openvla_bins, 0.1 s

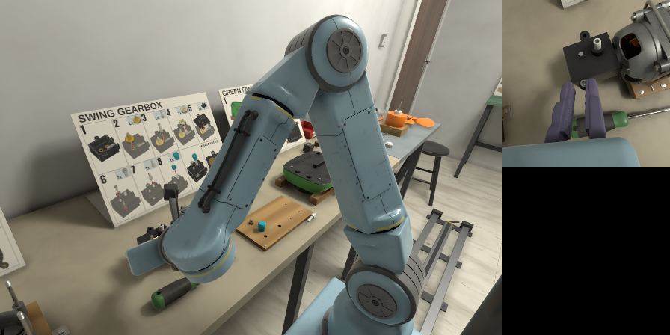R -172 149 561, -53 21 82, 78 -27 57, 14. Base. Camera 509, 7 -88 -47

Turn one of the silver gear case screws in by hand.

128 126 126 119 120 113 49 128 128 128
